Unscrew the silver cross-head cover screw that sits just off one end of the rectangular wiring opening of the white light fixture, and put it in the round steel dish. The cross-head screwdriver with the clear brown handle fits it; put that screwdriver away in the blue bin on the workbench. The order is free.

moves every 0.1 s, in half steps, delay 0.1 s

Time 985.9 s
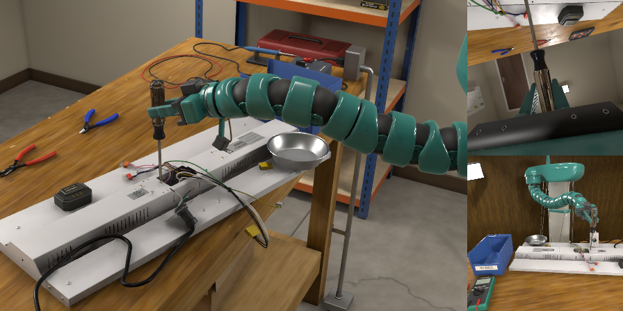C529 R464646557415535539458500409025e571637521

R499508502501480496500
R499508502501480496500
R500508500501480496500
R502508501501482498500
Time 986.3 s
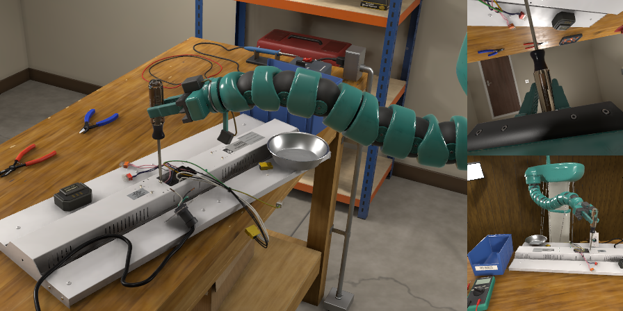C529 R463646557411536527471500404025e573637529

R502508501501482498500
R503508499501482498500
R503508499501482498500
R503508497503482499500
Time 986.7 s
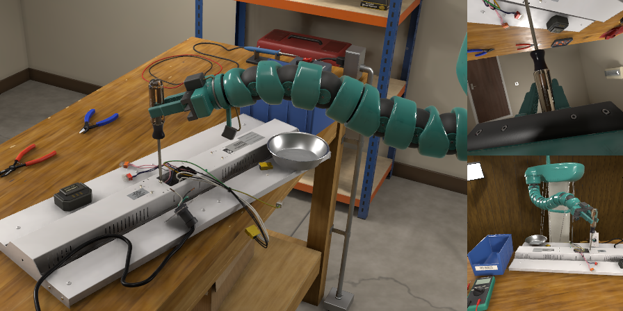C529 R463646557408536515484499401025e575637536

R503508497503482499500
R503508497503482499500
R503508497503482499500
R505510498503482499500
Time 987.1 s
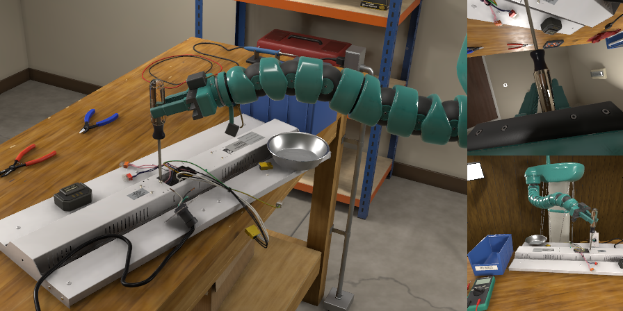C529 R463646557406534503496499400025e577634544

R508508497503482499500
R508508497503480499500
R508508497503480499500
R510510496503478499500
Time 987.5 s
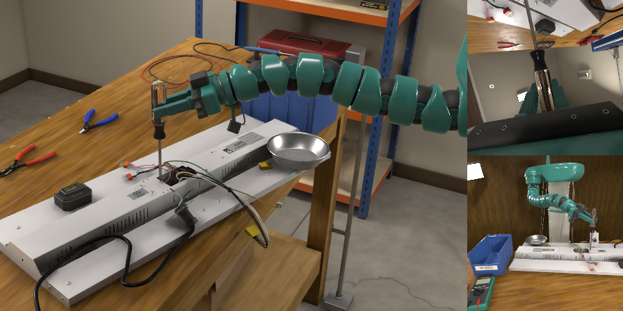C529 R464646556406532491510500400025e579632550

R511510494504478501500
R511510494506476502500
R512510492506474502500
R513510494506478502500
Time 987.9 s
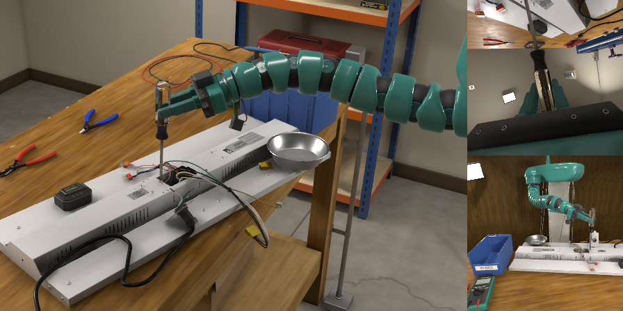C529 R466646556407528476526502403025e579633555

R510510496506482502500
R508508497
R503508497503496497500
hold
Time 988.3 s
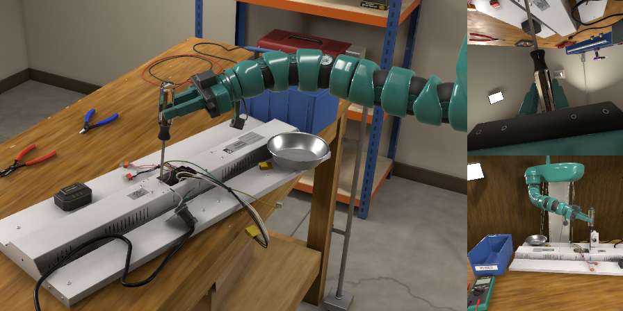C529 R468646555409526467535505407025e579631559

hold
R506506500
R510502502
R507496503
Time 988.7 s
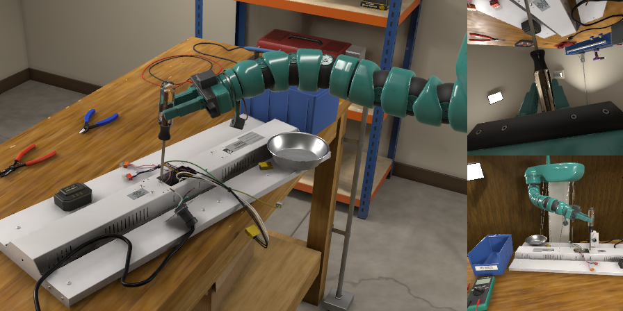C529 R468646555409526467536505407025e579631559

R502488501501502496500
R490488498499516493500
R481496499496532490500
R478496500496542490500
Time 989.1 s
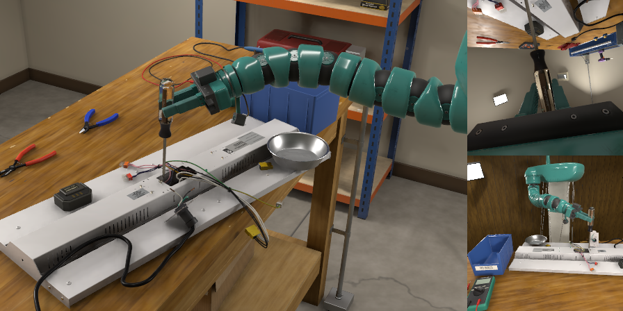C529 R467645556409531474529503404025e580631558

R484494502497546492500e485530425
R487494506499550493500e480528412
R491502505500554496500e477524407
R498496506501558498500e478512400
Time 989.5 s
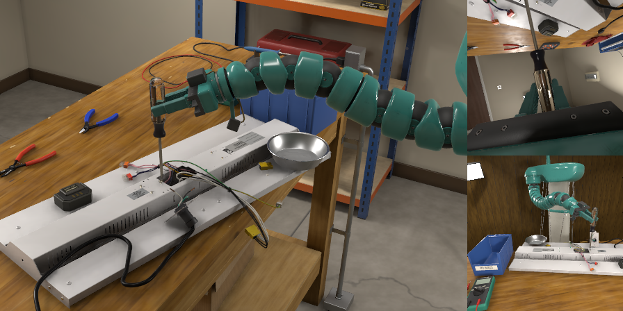C529 R463644557407536504496500400025e576635544

R503498503502562501500
R511496500502562505500e475500395
R518494499503560510500e477492402
R520494499502558512500e475472406
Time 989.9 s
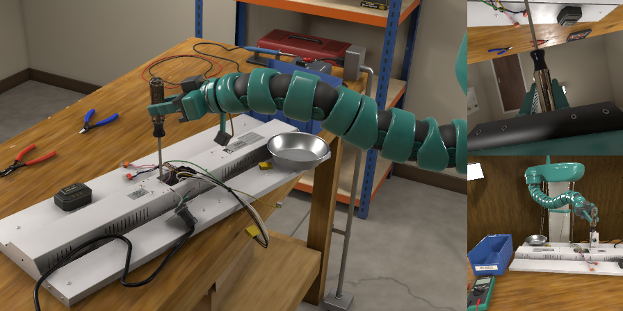C529 R464644558416535542455500411025e571636523

R522496498502552512500
R524496495502542512500
R519496495501526509500
hold
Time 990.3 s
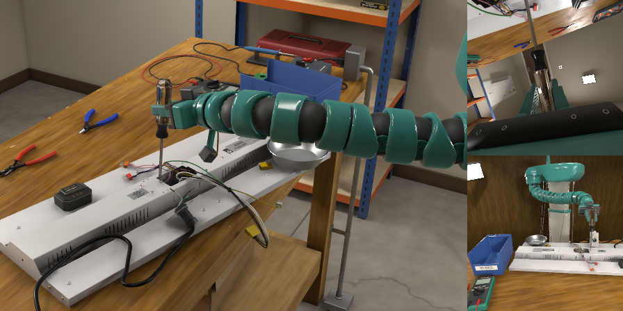C529 R467644557432528568429496430025e567630506

R506498500
hold
hold
R503502499
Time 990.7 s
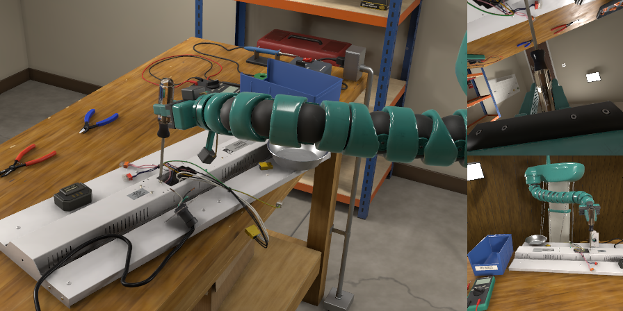C529 R468644557433528569427495431025e566628505

R503506499
R503510499
R501512498498500499500
R500508500499496497500
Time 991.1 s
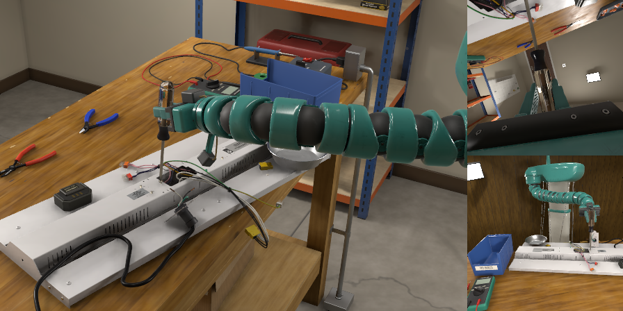C529 R468646557433528569427495431025e566629505

R496508500498488495500
R492508499499480491500
R491508501500476489500
R491508501499474491500
